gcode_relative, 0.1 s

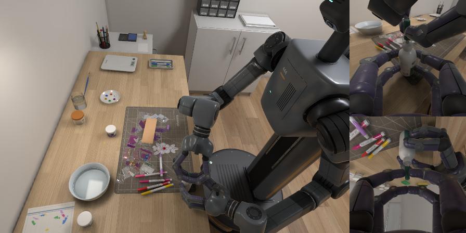R 488 251 128, 19 59 -79, -95 30 -1, 5, tips 22 -13 156, 22 11 156, -22 7 154, -22 -8 154. L 477 228 49, 70 -62 -34, -66 -75 0, 32, tips 22 24 176, 22 -27 176, -22 -27 175, -22 26 175. Camera 624 567 834, -11 -66 -74, -99 6 10

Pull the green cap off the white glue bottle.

T1 G91 G1 X0.2 Y0.1 Z7.3 A0.0 B0.0 C0.0 S0.0
T1 M100 (ring) 0.0 -1.1 1.1
T2 G91 G1 X0.0 Y0.0 Z0.0 A0.0 B0.0 C0.0 S17.0
